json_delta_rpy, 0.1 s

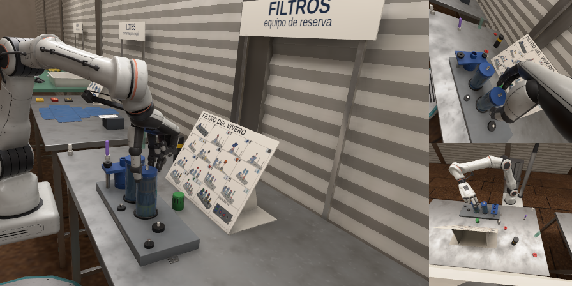R 381 -391 169, 0 0 -100, 76 64 0, 69, tips 21 21 177, 34 112 178, 9 112 178, -14 57 94, -30 55 83. Base. Camera 83 -1154 507, 53 79 -29, 84 -53 9

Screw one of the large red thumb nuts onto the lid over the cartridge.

{"arm": {"position": {"x": 0.6, "y": 0.1, "z": 1.3}}}
